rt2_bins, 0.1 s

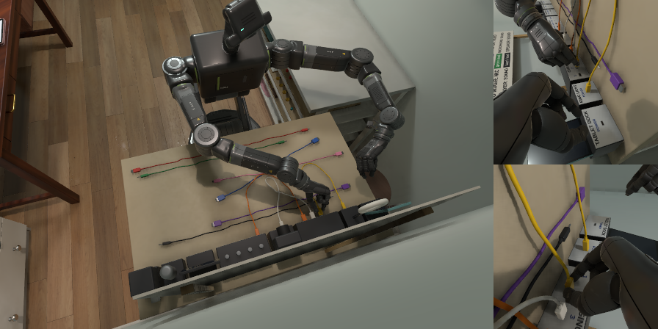R 730 171 39, 76 2 -65, -3 100 -1, 3, tips 16 35 124, 15 61 126, 6 45 63, -10 43 56, -22 41 51. L 670 383 100, 78 -1 -63, 1 100 0, 5, tips 15 -33 124, 16 -61 126, 6 -44 74, -10 -40 66, -21 -39 60. Base. Camera 896 -228 997, -39 18 -90, 30 95 6

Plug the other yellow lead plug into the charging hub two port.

0 128 128 128 128 128 128 255 129 129 128 129 126 127 128 128 128 128 128 128 128 128 128 128 128 128 128 128 128 243 128 128 128 128 128 128 128 128 128 128 128 128 128 128 128 128 128 128
